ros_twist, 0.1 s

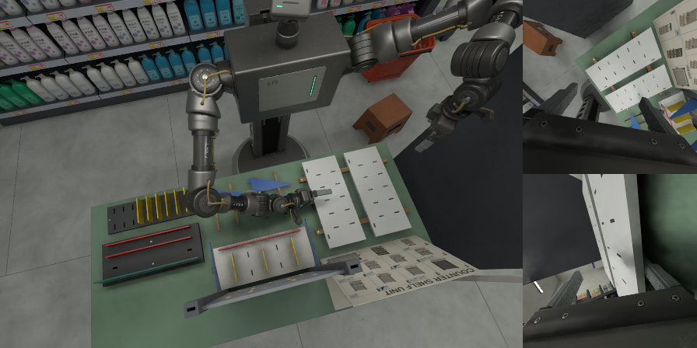R 423 94 41, -1 96 -29, 1 -29 -96, 103. L 381 380 378, 0 0 -100, 71 -70 0, 110. Base. Camera 667 -220 1109, -35 8 -93, 23 97 -1

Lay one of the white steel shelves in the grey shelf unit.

right_twist: {linear: {x: 0.000, y: 0.022, z: 0.007}, angular: {x: 0.00, y: 0.00, z: 0.00}}
right_gripper: {position: 0.103}
left_twist: {linear: {x: 0.000, y: 0.000, z: 0.000}, angular: {x: 0.00, y: 0.00, z: 0.00}}
left_gripper: {position: 0.110}
cmd_vel: {linear: {x: 0.000, y: 0.000}, angular: {z: 0.00}}
